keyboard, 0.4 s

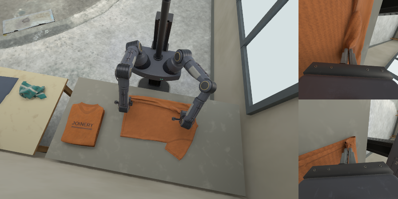R -132 1236 503, 10 77 63, 13 -64 76, 3. L 339 1227 375, 10 79 61, 13 -62 78, 4. Base. Camera 2069, 4 92 38, 100 -4 0

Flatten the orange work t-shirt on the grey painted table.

R> z27 L> z26
